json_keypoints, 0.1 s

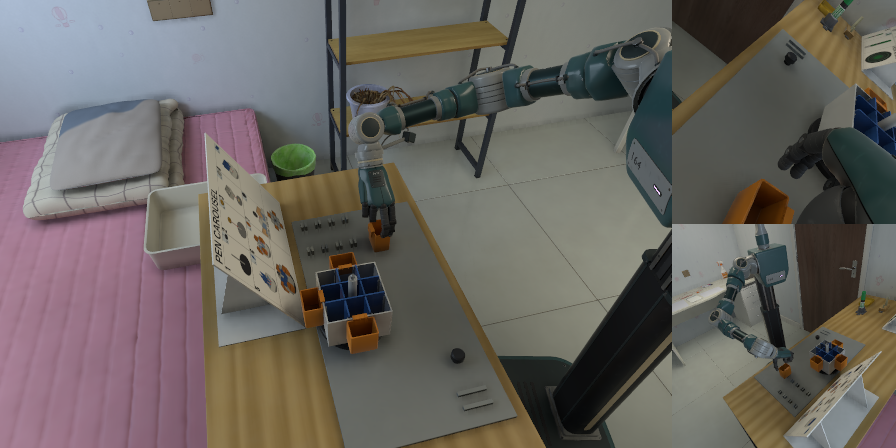R 516 -191 94, 1 0 -100, -25 97 0, 74, tips 15 2 124, 23 91 125, 6 91 125, -10 40 66, -22 39 60. Base. Camera 593 612 884, 3 -71 -71, -100 -2 -2
{"arm": {"points": [514.8, -191.4, 214.4, 527.4, -236.4, 94.3, 503.8, -145.4, 94.5], "thumb": [14.9, 2.1, 124.3], "index": [23.5, 90.8, 125.2], "middle": [6.4, 91.4, 125.5], "ring": [-10.2, 40.3, 65.9], "little": [-21.7, 38.7, 59.7]}, "base": [0.0, 0.0, 0.000]}

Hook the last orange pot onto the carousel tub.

{"arm": {"points": [514.1, -191.6, 201.7, 525.1, -232.0, 81.6, 504.5, -150.1, 81.9], "thumb": [14.8, 7.3, 124.2], "index": [23.5, 85.8, 125.2], "middle": [6.4, 87.1, 125.5], "ring": [-10.2, 40.4, 65.5], "little": [-21.4, 38.6, 59.7]}}
